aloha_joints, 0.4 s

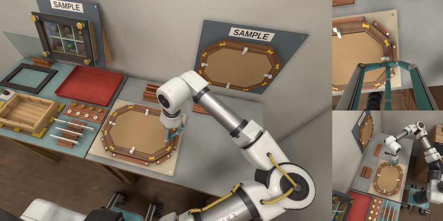R joints 128 54 -96 112 -72 98 5, 479 -185 922, 0 0 -100, -59 -80 0, 0, tips 0 -4 199, 5 4 200, -5 4 199. Torso joints 173. Base. Camera 186 -238 1583, 53 13 -84, 25 -97 1
[2.236, 0.949, -1.669, 1.956, -1.256, 1.712, 0.082, 0.00, 0.000, -0.004, 0.199, 0.005, 0.004, 0.200, -0.005, 0.004, 0.199, 0.173, 0.000, 0.000, 0.000]

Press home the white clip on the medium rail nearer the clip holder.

[2.201, 0.945, -1.686, 1.938, -1.296, 1.681, 0.059, 0.00, 0.000, 0.001, 0.198, 0.000, 0.001, 0.198, 0.000, 0.001, 0.198, 0.173, 0.000, 0.000, 0.000]
